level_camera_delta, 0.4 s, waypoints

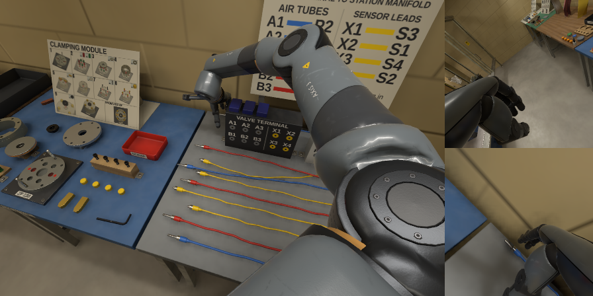R -2 558 680, 17 98 -4, 26 -1 97, 96, tips 17 -13 122, 29 106 123, 6 107 125, -13 40 66. L -542 105 -217, -1 100 0, 99 1 -14, 22, tips 16 -28 124, 25 -66 124, 6 -66 124, -13 -40 66. Base. Head -35 48. Camera 615, 0 74 67, 100 0 0

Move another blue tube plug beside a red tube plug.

R513524509501500500500t500500500i500500501m500500500r500500500 L499500499500500500501t500500500i500500500m500500500r500500499 B500500500
